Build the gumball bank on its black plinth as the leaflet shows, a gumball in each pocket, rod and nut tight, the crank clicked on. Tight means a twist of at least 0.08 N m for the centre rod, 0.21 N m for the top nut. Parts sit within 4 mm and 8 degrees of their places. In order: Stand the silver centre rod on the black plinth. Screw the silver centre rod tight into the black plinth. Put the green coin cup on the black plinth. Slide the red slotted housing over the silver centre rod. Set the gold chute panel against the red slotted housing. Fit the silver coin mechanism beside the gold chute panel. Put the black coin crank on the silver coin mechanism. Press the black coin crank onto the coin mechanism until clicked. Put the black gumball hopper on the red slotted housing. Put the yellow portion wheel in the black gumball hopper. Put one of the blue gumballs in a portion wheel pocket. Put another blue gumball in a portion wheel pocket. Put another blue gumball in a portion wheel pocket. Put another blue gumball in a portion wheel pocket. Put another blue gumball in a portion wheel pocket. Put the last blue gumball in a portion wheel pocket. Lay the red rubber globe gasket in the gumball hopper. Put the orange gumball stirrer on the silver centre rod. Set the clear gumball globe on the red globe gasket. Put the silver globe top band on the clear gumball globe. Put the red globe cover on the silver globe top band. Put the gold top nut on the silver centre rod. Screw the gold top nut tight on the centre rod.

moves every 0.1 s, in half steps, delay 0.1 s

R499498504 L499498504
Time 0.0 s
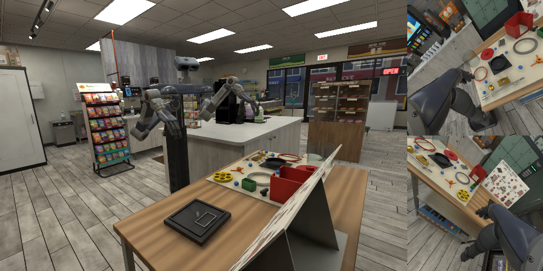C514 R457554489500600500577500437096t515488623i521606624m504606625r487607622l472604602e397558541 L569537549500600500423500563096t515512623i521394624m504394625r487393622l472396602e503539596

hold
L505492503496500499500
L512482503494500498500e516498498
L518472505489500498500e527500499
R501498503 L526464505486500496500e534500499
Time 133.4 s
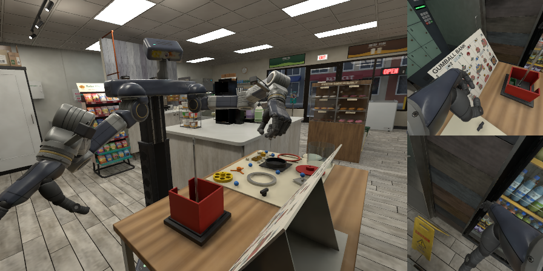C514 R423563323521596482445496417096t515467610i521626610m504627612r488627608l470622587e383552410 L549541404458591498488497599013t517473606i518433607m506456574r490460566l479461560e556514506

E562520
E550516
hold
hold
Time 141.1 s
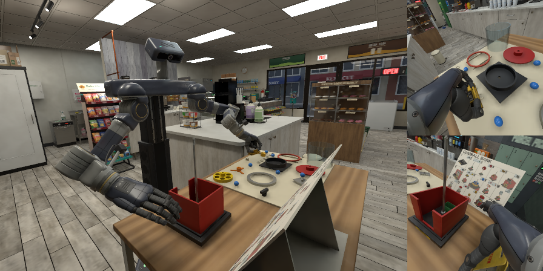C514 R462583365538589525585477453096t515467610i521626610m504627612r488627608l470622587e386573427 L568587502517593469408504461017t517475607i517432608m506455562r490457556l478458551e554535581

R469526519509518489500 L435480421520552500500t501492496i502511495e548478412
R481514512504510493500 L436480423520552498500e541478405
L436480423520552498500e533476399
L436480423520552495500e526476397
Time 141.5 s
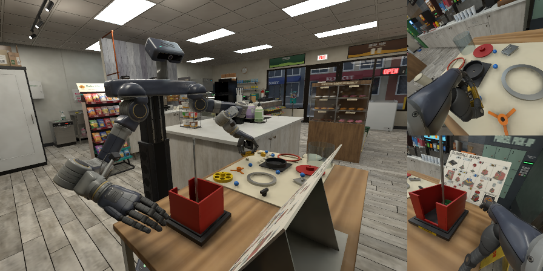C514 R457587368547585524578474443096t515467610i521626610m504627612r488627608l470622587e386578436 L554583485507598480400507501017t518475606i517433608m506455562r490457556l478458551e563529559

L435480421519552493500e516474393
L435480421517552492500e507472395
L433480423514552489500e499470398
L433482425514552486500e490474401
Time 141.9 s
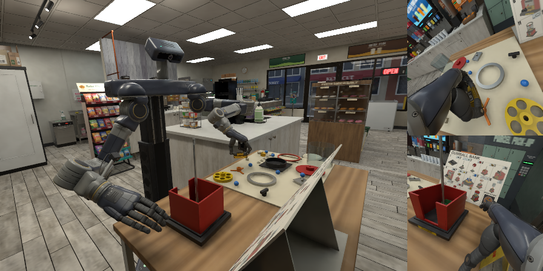C514 R457587368546585525578474443096t515467610i521626610m504627612r488627608l470622587e386578435 L540579467507599492409509541016t518475606i517433608m506455562r490457556l478458551e565523535

L432480424514552486500e485476406
L433480423512550486500e477472411
L435482424509550483500e474472419
L433482425507552482500e467472426
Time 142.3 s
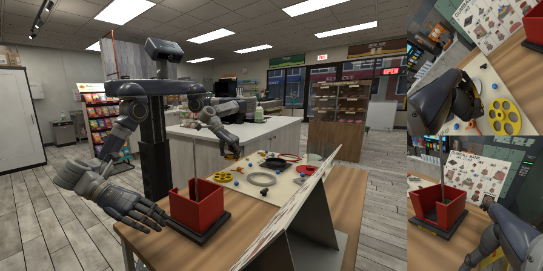C514 R457587368546585525578474443096t515467610i521626610m504627612r488627608l470622587e386578435 L525575449516599498434512574016t518475606i517433608m506455562r490457556l478458551e560517515

Re499500496 L433480428507552482500e464472432
L433480428506552480500e467478440
L433480428502552479500t499492497e461474443
L433484431500552480500e465484453
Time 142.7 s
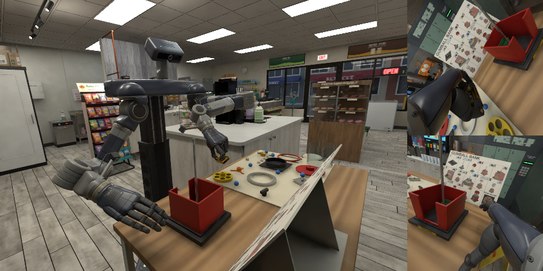C514 R457587368546585525578474443096t515467610i521626610m504627612r488627608l470622587e386578436 L511571432530595495470514594016t518475606i517433608m506455562r490457556l478458551e552511500

L435482430499552482500e467488460
L436482428495552480500e468486464
L436484428493552482500e468490467
L438482430492552483500e469490471
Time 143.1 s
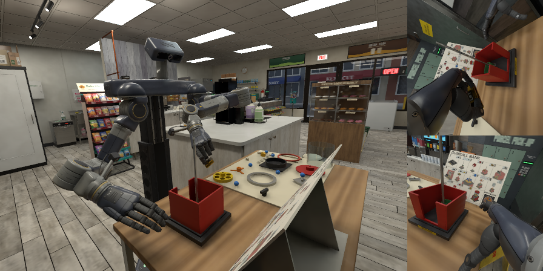C514 R457587368546585525578474443096t515467610i521626610m504627612r488627608l470622587e386578435 L496568415540590480512517598016t518475607i517433608m506455562r490457556l478458551e544508491

L439482431490552481500e468492473
L442488437489550483500e475502477
L449498444487544487500e478508480
L468520464490528493500
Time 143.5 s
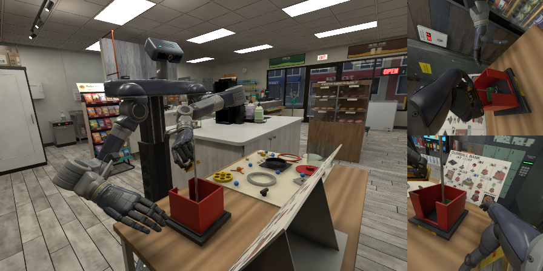C514 R457587368546585525578474443096t515467610i521626610m504627612r488627608l470622587e386578435 L482564398540582459550518585016t518475607i517433608m506455562r490457556l478458551e538507485

L488538484494514497500
L500530497
R500498503
L501500504500500500500
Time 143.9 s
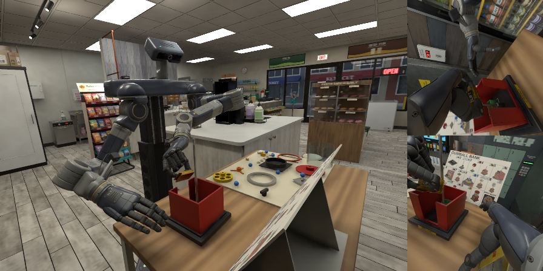C514 R457587368546585525578474443096t515467610i521626610m504627612r488627608l470622587e386578435 L479570394538579453558519579016t518475607i517433608m506455562r490457556l478458551e537512484

hold
hold
hold
hold
R501498504 Lt498492496
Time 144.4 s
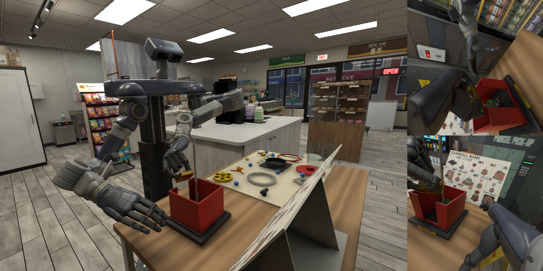C514 R457587368546585525578474443096t515467610i521626610m504627612r488627608l470622587e386578435 L479570394538580453558519579016t518475607i517433608m506455562r490457556l478458551e537512484

L501496504
R501498504
hold
hold
L503496506504502507500
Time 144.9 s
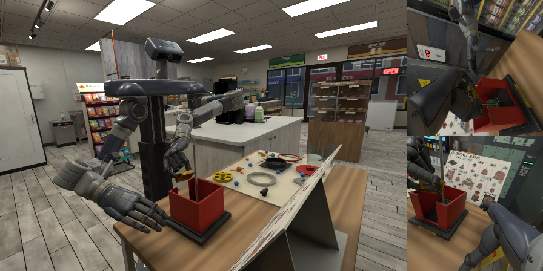C514 R458587368546585525578474443096t515467610i521626610m504627612r488627608l470622587e386578435 L480570394538580453558519579016t517475607i517432608m506455562r490457556l478458551e537512484

L504496507508504511500
L504502504506502509500
L500508503
L499512504
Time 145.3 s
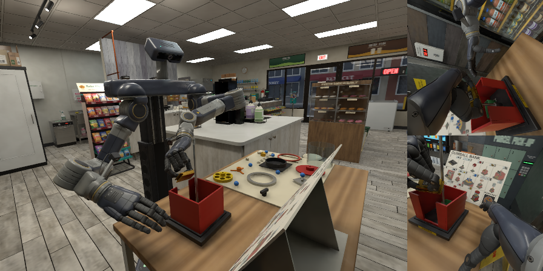C514 R458587368546585525578474443096t515467610i521626610m504627612r488627608l470622587e386578435 L480571394532584456558519579016t517475607i517432608m506455562r490457556l478458551e539512485

L499512504
L497508506
L496504507500500500500
L494502508e499498499
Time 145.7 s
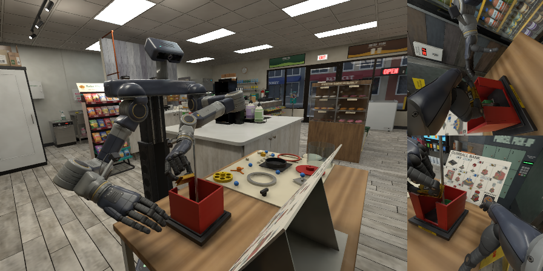C514 R458587368546585525578474443096t515467610i521626610m504627612r488627608l470622587e386578435 L480573395532584456558519579016t517475607i517432608m506455562r490457556l478458551e539514485

L494500508499500499500e493496496
Re499500496 L494502508493498490500
L494504506488496481500
L494504506483494477500
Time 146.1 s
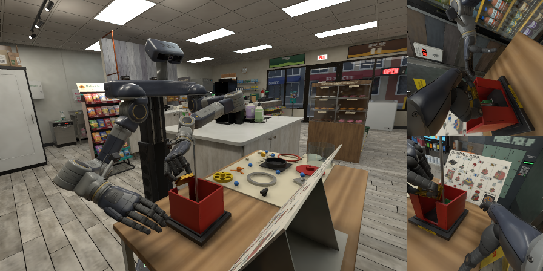C514 R458587368546585525578474443096t515467610i521626610m504627612r488627608l470622587e386578435 L479574395537580453559519579016t515475606i517432608m506455562r490457556l478458551e537514483

L494506508482494478500
L498502507487496487500
L504500507
L506498509t502492497i502511496
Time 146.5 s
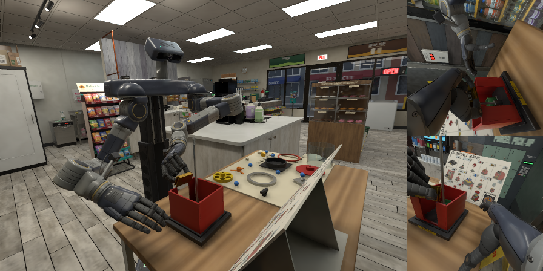C514 R457587368546585525578474443096t515467610i521626610m504627612r488627608l470622587e386578435 L479574396548570447558520579016t515475606i517432608m506455562r490457556l478458551e534517482

L507498510501500499500
L503500506507500496500
L501502501513500490500
L500502500516500488500
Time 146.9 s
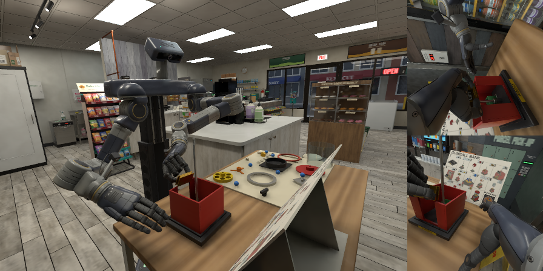C514 R458587368546585525578474443096t515467610i521626610m504627612r488627608l470622587e386578435 L479575396550571450559515579016t516475606i518432608m506455562r490457556l478458551e533515481

L500502503514500489500
L500502506509508492500
L500502508504516496500e510488507
L500500508500520497500
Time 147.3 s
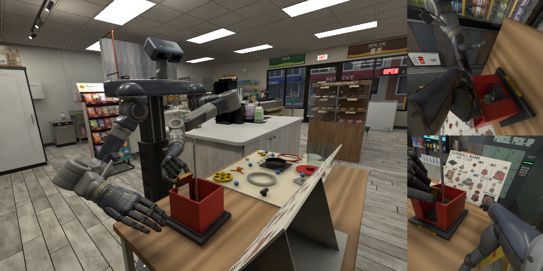C514 R457587368546585525578474443096t515467610i521626610m504627612r488627608l470622587e386578435 L479576396553571453563504577016t517475606i518432608m506455562r490457556l478458551e532512480

L500500508500518497500
L500502508499510496500
L498502507496502493500
L499504504496498490500
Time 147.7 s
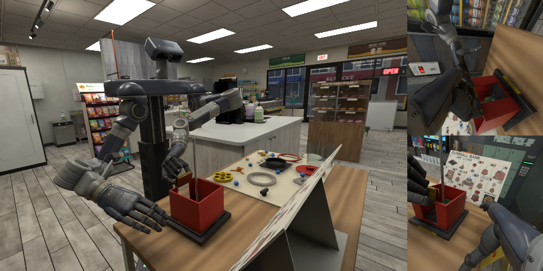C514 R458587368546585525578474443096t515467610i521626610m504627612r488627608l470622587e386578436 L479576397551569448570502571016t517474606i517432609m506455562r490457556l478458551e533511481

L499506504496498490500
L499506501494496491500
L497506500492492491500
L497504500490490490500t501493498i502512494e473508484
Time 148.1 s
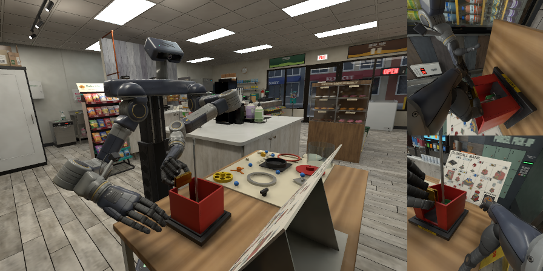C514 R458587368546585525578474443096t515467610i521626610m504627612r488627608l470622587e386578435 L479577397557563448568499574016t517474606i517432609m506455562r490457556l478458551e530513479

L496504499490492490500
L497500500494494494500
hold
L500498503
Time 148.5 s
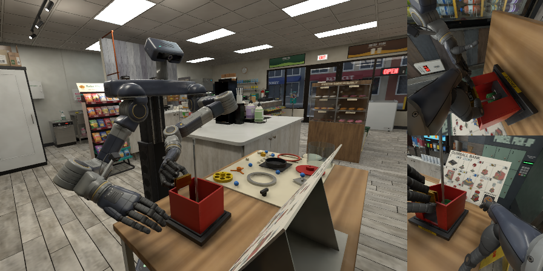C514 R457587368546585525578474443096t515467610i521626610m504627612r488627608l470622587e386578435 L479578396564557448563500577017t518475607i518433608m506455562r490457556l478458551e526514477

hold
hold
hold
hold
L497498503
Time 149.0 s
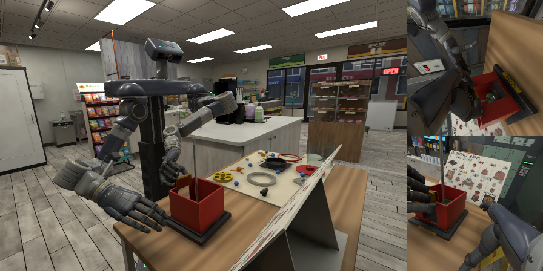C514 R458587368546585525578474443096t515467610i521626610m504627612r488627608l470622587e386578435 L479578396564557448563500577017t518475607i518433608m506455562r490457556l478458551e526514477

hold
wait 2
L500516503t499491496i501510496
L500536503
L500548503
